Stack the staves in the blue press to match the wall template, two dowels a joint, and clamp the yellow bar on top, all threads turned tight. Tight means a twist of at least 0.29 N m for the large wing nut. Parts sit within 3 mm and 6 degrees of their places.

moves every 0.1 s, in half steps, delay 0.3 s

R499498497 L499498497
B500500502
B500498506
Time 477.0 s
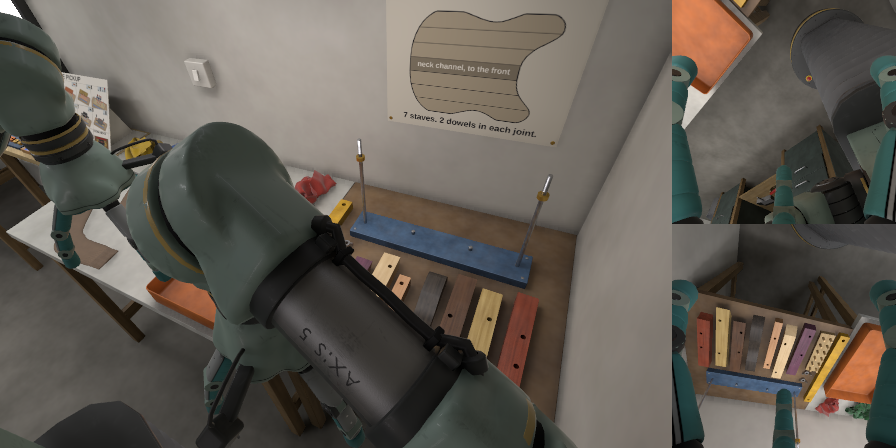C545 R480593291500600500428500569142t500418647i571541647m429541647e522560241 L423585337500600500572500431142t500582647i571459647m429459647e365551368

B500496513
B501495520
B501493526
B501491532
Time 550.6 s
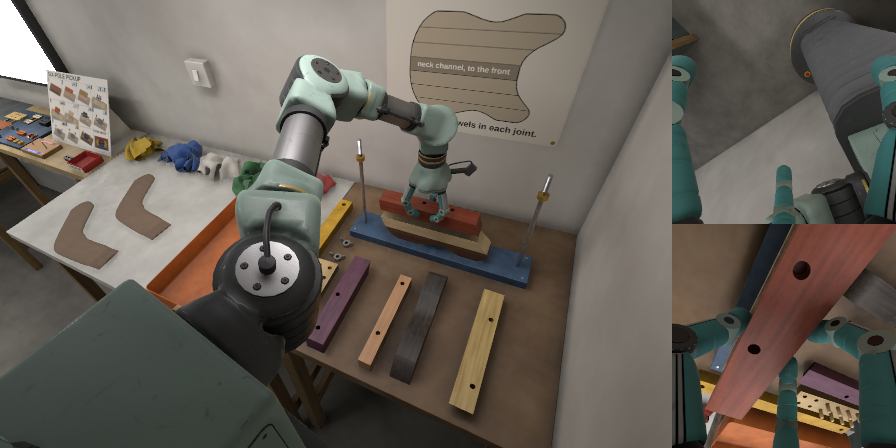C545 R542661419500600500452500412045t500461647i520517644m479517644e486566394 L358563271500600500560500580142t500582647i571459647m429459647e333528209

R499510497
R499510497
hold
hold
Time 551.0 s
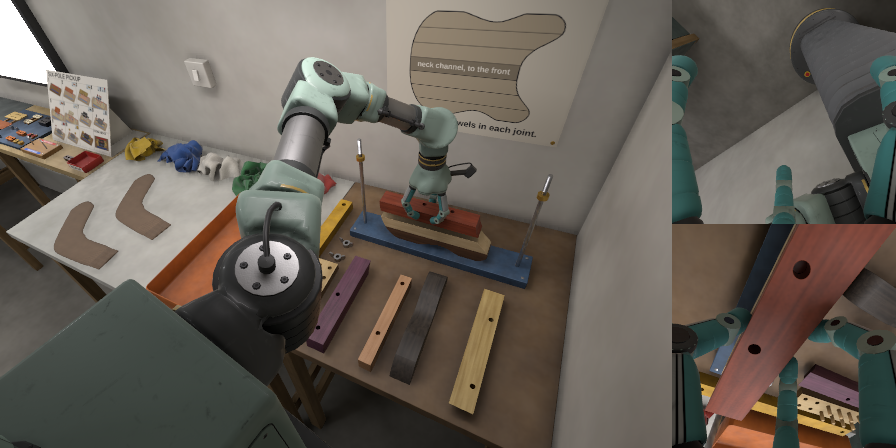C545 R542663419500600500452500412046t500462647i521517644m479517644e487567394 L358563271499600500560500580142t500582647i571459647m429459647e333528209

hold
hold
hold
hold
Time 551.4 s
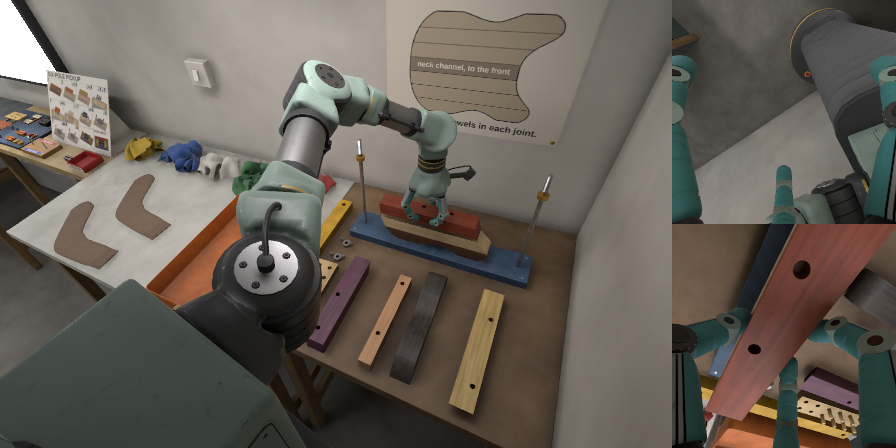C545 R542664419500600500452500412046t500462647i521517644m479517644e487568394 L358563271500600500560500580142t500582647i571459647m429459647e333528209

R499494497
hold
hold
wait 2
R500506496
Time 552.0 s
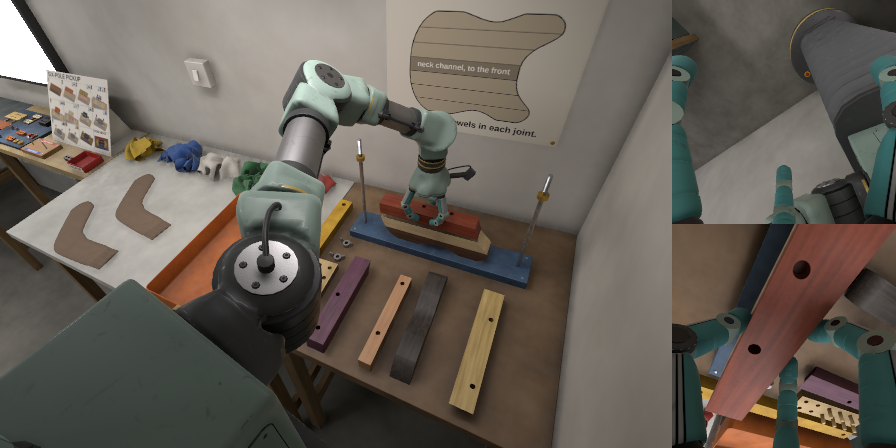C545 R542664419500600500452500412046t500462647i521517644m479517644e487568394 L358563271500600500560500580142t500582647i571459647m429459647e333528209

R501516494t500512497i496494498m504494498
R501514494t500504499i499497499m501498499
Rt500499500i501500500m499500500
R500498496t500498500i502501500m498501500
Rt500497500i503501500m497501500
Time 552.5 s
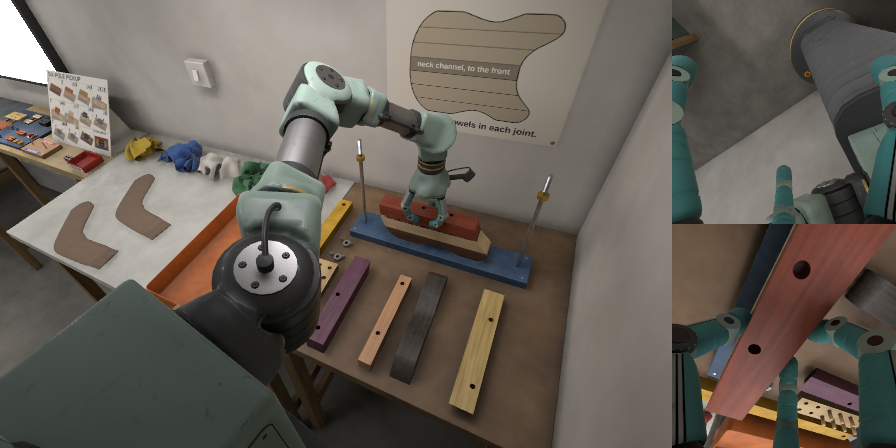C545 R542666419500600500452500412046t500461647i521517644m479517644e488569394 L358563271500600500560500580142t500582647i571459647m429459647e333528209

hold
R499492497t500497500i505502501m495502501
R499470497t500492500i515506502m486505502
R493446496t500505500i502496502m498496502
